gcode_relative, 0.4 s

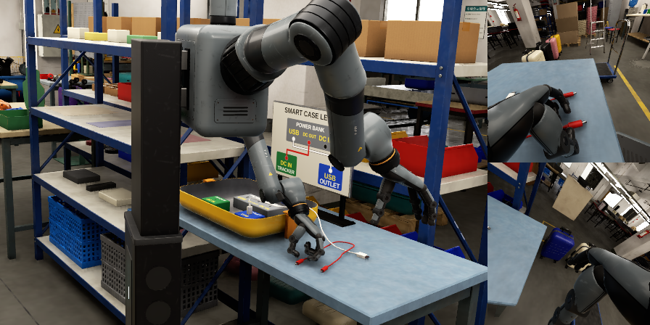R 389 -293 260, 0 0 -100, 100 0 0, 96, tips 17 -13 122, 29 106 123, 6 107 125, -18 107 121. L 339 93 10, -38 -28 -88, -70 71 8, 15, tips 17 -25 108, 26 -68 109, 6 -44 75, -13 -40 67. Base. Camera -326 -1365 651, 30 93 -22, 95 -30 4

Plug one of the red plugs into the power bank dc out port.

T2 G91 G1 X-1.1 Y-2.5 Z-12.1 A-0.1 B-0.1 C4.6 S15.1
